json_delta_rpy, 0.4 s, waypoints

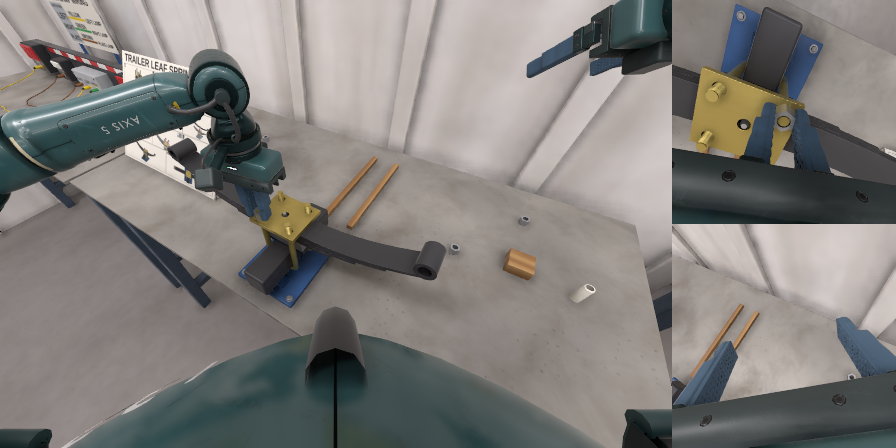R 540 -349 351, 75 12 -65, 14 -99 -2, 98. L 432 137 156, -1 0 -100, 38 93 0, 18. Base. Head 0 48. Camera 108 0 481, 67 0 -74, 0 -100 0

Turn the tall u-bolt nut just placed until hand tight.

{"right": {"position": {"x": 0.4, "y": 0.2, "z": -0.1}}, "left": {"position": {"x": 2.0, "y": 0.1, "z": 0.0}, "rotation": {"roll": 0.0, "pitch": -0.3, "yaw": -2.9}, "grip": 0.30}, "base": {"forward": -0.1, "left": -0.1, "turn_left": 0.0}, "head": {"pan": 0.0, "tilt": -0.1}}
